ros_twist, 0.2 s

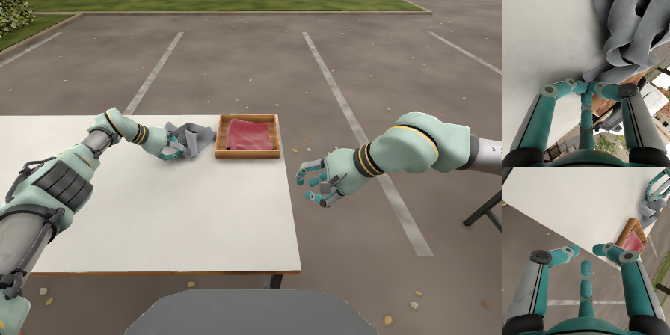R 471 -135 971, 32 49 -81, 91 7 40, 24, tips 0 -20 146, 17 10 146, -18 10 147. L 739 250 846, 41 -53 -74, 91 24 33, 2, tips 0 10 142, 8 -4 141, -7 -3 141. Base. Head 0 45. Camera 108 0 1397, 70 0 -71, 0 -100 0

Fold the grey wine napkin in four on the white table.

right_twist: {linear: {x: 0.000, y: 0.000, z: 0.000}, angular: {x: 0.00, y: 0.00, z: 0.00}}
right_gripper: {position: 0.024}
right_thumb: {thumb_x: 0.000, thumb_y: 0.000, thumb_z: 0.000}
right_index: {index_x: 0.000, index_y: 0.000, index_z: 0.000}
right_middle: {middle_x: 0.000, middle_y: 0.000, middle_z: 0.000}
left_twist: {linear: {x: 0.007, y: -0.011, z: -0.006}, angular: {x: 0.00, y: 0.00, z: 0.00}}
left_gripper: {position: 0.024}
left_thumb: {thumb_x: 0.000, thumb_y: 0.061, thumb_z: 0.029}
left_index: {index_x: 0.075, index_y: -0.044, index_z: 0.041}
left_middle: {middle_x: -0.076, middle_y: -0.046, middle_z: 0.042}
cmd_vel: {linear: {x: 0.000, y: 0.000}, angular: {z: 0.00}}
head: {pan: 0.00, tilt: 0.00}
